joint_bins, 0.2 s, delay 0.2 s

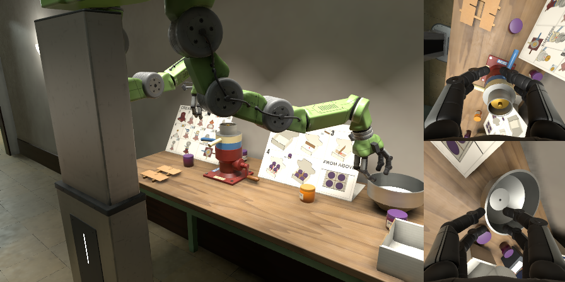R joints 30 21 35 38 20 -84 35, 617 -530 930, 31 -26 -91, 70 -59 40, 30, tips 19 -23 147, 18 23 146, -18 23 147, -18 -23 146. L joints 0 -6 89 32 63 -151 -99, 530 196 1080, 0 0 -100, 95 30 0, 16, tips 18 16 147, 18 -16 147, -18 -48 147, -18 47 146. Torso joints 808. Base. Camera -495 -734 1344, 73 62 -27, 64 -77 -3

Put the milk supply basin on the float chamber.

128 134 114 122 121 146 122 61 128 128 128 128 128 128 128 128 128 128 128 128 128 128 128 128 128 128 128 34 128 128 128 128 128 128 128 128 128 128 128 128 128 128 128 128
